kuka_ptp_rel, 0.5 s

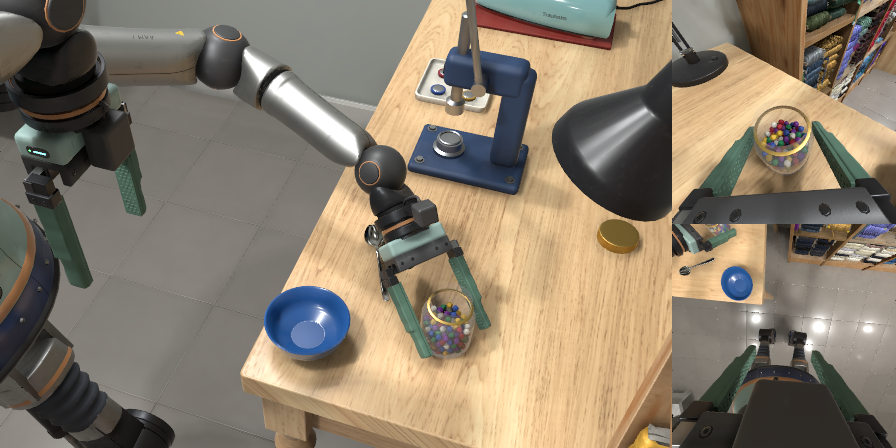R joints 132 10 -93 84 -49 98 -103, 347 8 325, 0 0 -100, 0 -100 0, 80. L joints 65 50 -77 74 107 -29 142, 641 231 28, 61 -54 -58, -66 -75 1, 80. Torso joints 336. Camera 680 -347 792, -23 66 -71, 94 33 0

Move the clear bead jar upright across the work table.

L: PTP_REL {A1 0.00, A2 -0.11, A3 0.07, A4 -0.16, A5 0.13, A6 -0.15, A7 -0.16}
L: GRIP(64.5)
